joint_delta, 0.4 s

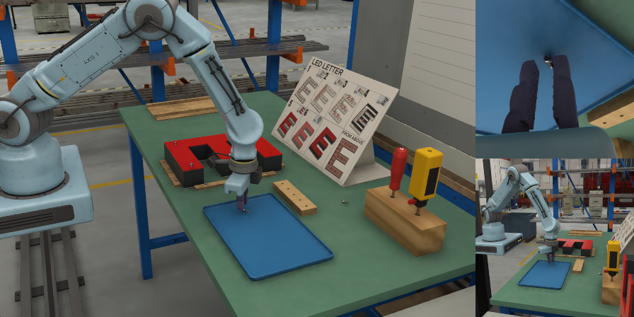R joints 31 49 11 104 -25 33 25, 534 -202 32, 1 0 -100, 67 74 1, 16. Torso joints 578. Base. Camera 124 -1131 622, 35 83 -42, 92 -39 1

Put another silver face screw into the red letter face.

R495515493497504483512500 B500500500
